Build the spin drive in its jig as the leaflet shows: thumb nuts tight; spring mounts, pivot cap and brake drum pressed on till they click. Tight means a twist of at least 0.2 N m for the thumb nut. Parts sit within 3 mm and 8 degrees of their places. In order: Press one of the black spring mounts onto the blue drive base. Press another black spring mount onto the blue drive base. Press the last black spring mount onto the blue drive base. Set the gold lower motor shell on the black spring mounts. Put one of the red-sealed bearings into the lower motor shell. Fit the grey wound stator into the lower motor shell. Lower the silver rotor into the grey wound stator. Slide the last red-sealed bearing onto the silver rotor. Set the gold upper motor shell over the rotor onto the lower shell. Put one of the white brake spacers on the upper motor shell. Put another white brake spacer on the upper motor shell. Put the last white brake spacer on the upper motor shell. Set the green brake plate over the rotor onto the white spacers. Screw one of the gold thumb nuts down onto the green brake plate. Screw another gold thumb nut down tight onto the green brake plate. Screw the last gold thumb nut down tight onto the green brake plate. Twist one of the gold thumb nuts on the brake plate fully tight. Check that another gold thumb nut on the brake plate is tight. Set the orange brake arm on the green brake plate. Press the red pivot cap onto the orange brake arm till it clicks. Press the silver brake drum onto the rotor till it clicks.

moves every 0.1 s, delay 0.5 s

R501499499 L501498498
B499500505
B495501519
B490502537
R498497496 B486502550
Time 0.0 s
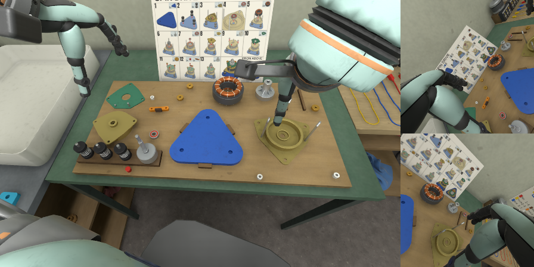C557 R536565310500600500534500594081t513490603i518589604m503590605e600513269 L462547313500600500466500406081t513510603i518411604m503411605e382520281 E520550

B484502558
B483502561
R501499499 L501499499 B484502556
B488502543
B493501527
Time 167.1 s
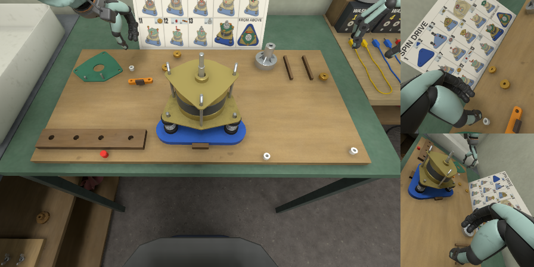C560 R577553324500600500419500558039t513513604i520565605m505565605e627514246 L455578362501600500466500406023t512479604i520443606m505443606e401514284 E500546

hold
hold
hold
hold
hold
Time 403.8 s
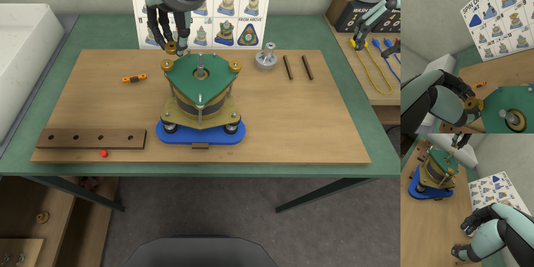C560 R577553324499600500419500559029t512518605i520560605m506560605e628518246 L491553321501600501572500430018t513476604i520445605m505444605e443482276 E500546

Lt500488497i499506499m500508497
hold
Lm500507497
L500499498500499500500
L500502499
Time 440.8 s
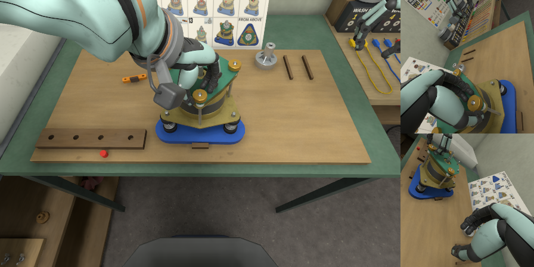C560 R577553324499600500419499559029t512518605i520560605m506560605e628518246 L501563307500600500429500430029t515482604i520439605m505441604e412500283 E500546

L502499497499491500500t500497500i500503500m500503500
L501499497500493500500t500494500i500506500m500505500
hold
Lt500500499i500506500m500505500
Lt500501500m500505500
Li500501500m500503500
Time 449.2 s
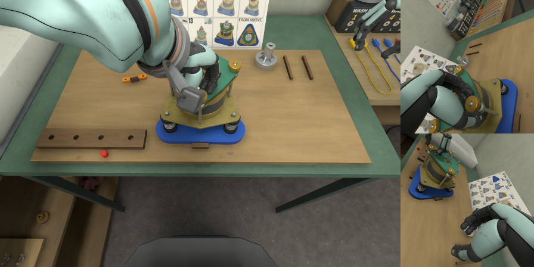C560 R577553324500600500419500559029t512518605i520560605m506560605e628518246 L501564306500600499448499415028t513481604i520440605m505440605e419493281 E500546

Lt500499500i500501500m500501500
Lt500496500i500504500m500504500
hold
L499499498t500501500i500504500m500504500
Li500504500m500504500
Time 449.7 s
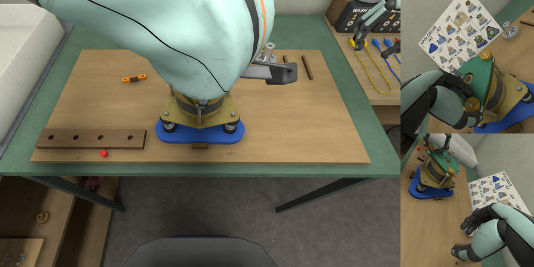C560 R577553324499600500419499559029t512518605i520560605m506560605e628518246 L501563306500600500522500402028t513481604i520440605m505440605e443480274 E500546

Li500504500
Lt500497500i500501500m500501500
Lt501484496i499505498m500505497
Lt503474491i498510496m500510495
Lt503471489i498513495m499513494
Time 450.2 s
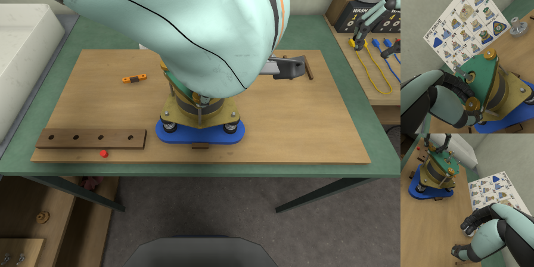C560 R577553324500600500419499559029t512518605i520560605m506560605e628518246 L501563306500600499527500404023t513480604i520444605m505444605e445479273 E500546

L499498499500502500500i498514495m499514494
L498498500500522499500i498514495
L497499500500545499500
L496499500500555499500t503473489
L497498501500557500500
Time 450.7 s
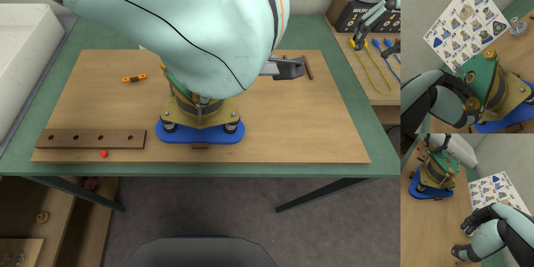C560 R577553324499600500419499559029t512518605i520560605m506560605e628518246 L501563306500600499527500404019t512477604i520446605m505446604e445479273 E500546

L499498501500557500500t494474489i498515495m501509496
L500498500500555499500t491478491i498515495m501506497
L500498500500537498500t493492498i499506498m501501499e479526506
L499498500500515499500t496503501i500498500m499500500
L499498499500504500500t495504501i501497500m499498500
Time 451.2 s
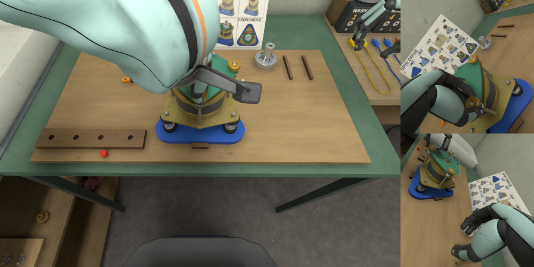C560 R577553324500600500419500559029t512518605i520560605m506560605e628518246 L501563306500600499471499404015t520476604i520446605m504450603e426488280 E500546

Lt495505501i500497500m500497500
Lt495504501i500497500m500496500
Lt496504500i500497500m500496500
Lt497503500i500498500
Lt497503500i500500501
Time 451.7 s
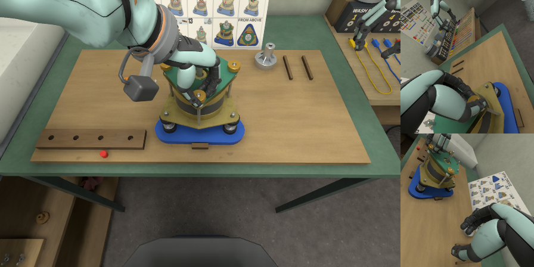C560 R577554324499600500419499559029t512518605i520560605m506560605e628518246 L501564307500600500413500450011t530472602i519445605m504452603e409504284 E500546

Li500501500
Lt500500501i500501500
Lt498500501m500498501
Lt495500501i500499500m501496502
L499498499500499499500t493500501m502495502
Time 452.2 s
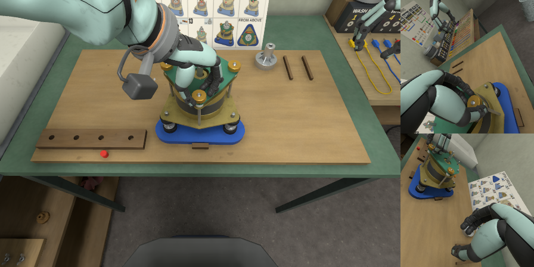C560 R577554324500600500419500559029t512518605i520560605m506560605e628518246 L501564307500600500413500451023t524480603i520441605m503446603e409504284 E500546

L499498498500490499500t494500500
L500499496500479500500t494498500i500501500m501500501
L500498496501482500500t496494500i500504500m501504500
L500498498501492500500t498495500
L499499499t499500500i500504500m500505500
Li500504500m500505500
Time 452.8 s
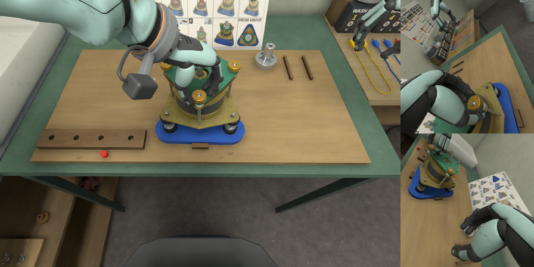C560 R577554324500600500419500559029t512518605i520560605m506560605e628518246 L501563307500600499414500449027t517481605i520441605m504442605e409504284 E500546

Lt500496499i500501500m500501500
Lt502483495i499505498m500505497
Lt503472490i499510496m499509495
L499498499500502500500t504468487i498513495m499513494
L500498499500519500500
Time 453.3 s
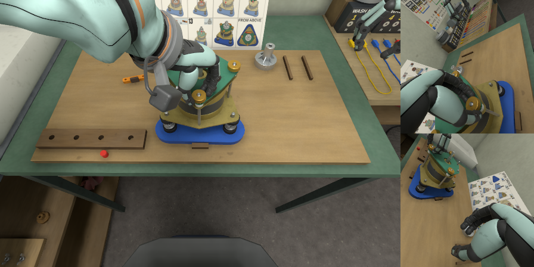C560 R577554324500600500419499559029t512518605i520560605m506560605e628518246 L501563306500600500426500432022t513480605i520444605m506445605e412499283 E500546

L500499500500541500500i498514495e481540514
L499499502500553500500
L500499502500557500500t500471487
L501498500500559500500t494472488i498516495m500509496
L502498498499559499500t494475490i499516495m500507497
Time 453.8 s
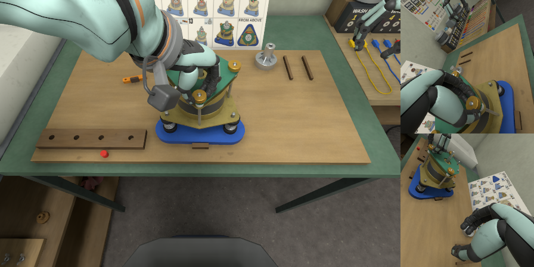C560 R577554324500600500419499559029t512518605i520560605m506560605e628518246 L501563306500600500423500437018t512477604i520446605m505447605e412499283 E500546

L502498497499542499500t495491497i500508498m500501499
L501497497500518499500t495504501i500501499m501496501
Lt495505501i499500499m501494501
Lt495504501i500499500m500493502
Lt495503501i500499500m500493502
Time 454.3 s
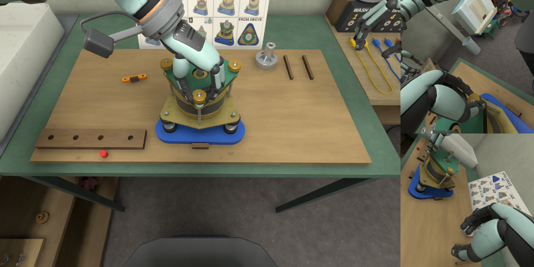C561 R577553323500600500419500559029t512518605i520560605m506560605e628518246 L501563307499600500405499532011t528471602i519443605m504453603e410520292 E500546

Lt497503500i500497500m500494501
Lt497503500i500498500m500495500
Lt498503500i500501500
Lt498502500i500501500m500497500
Lt494501501m501497501
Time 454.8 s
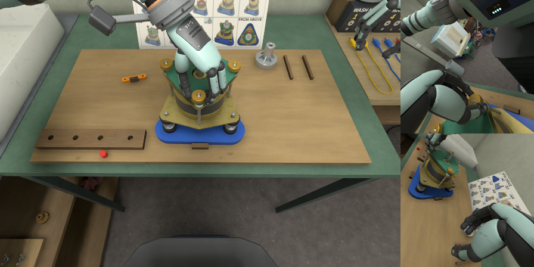C561 R577553323499600500419499559029t512518605i520560605m506560605e628518245 L502563307500600500417500555019t526477603i519441605m504450603e416526296 E500546

Lt493501501m501497501
Lt493501501i501499500m501497501
Lt495500500
hold
Lt498500500
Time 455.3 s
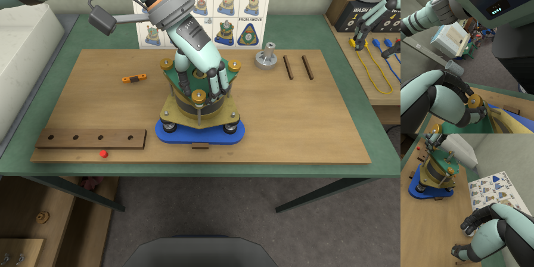C561 R577553323499600500419500559029t512518605i520560605m506560605e628518246 L502563307500600500417500555026t522481604i519441605m504444604e416526296 E500546

L499494499
L498487498
L498480499500494500500
L498476500500486500500
L496478502500477500500
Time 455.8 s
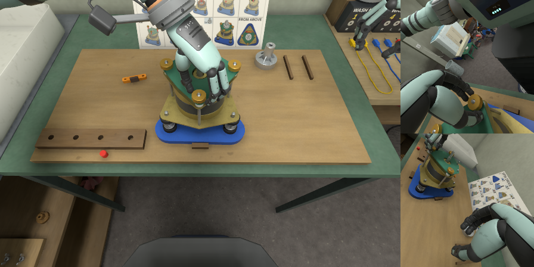C561 R577553323499600500419499559029t512518605i520560605m506560605e628518246 L502563307500600500417500555029t514481604i520440605m505440605e416526296 E500546

L494482504500468500500e482479485
L492487506500464500500e482476481
L492491507500463499500
L492494508500463499500
L491495509500464500500
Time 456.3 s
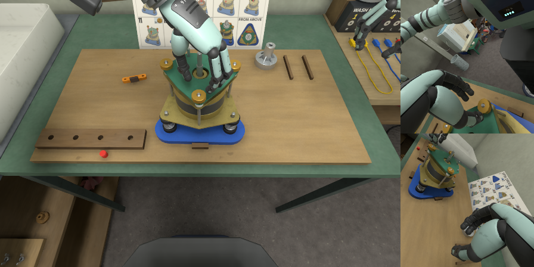C561 R577553323499600500419499559029t512518605i520560605m506560605e628518246 L501555307500600500409500542029t513482605i520440605m505440605e414521294 E500546

L491496508500464500500
L491497508501463500500
L491498508501463500500
L491499508500463500500
L492499508500463500500
